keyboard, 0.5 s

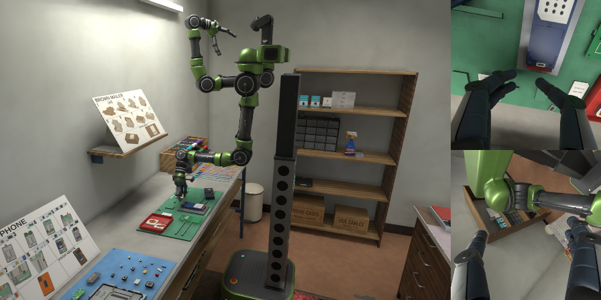R 4 -68 1811, 66 71 25, -62 70 -35, 126, tips 0 -75 146, 12 74 147, -12 74 147. L -241 775 1475, 3 100 6, -22 7 -97, 31, tips 0 24 146, 12 -23 147, -12 -23 147. Base. Camera 1694, 1 31 95, 100 -2 0

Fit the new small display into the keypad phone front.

L> a17 f6 w76 k3 e3 j2
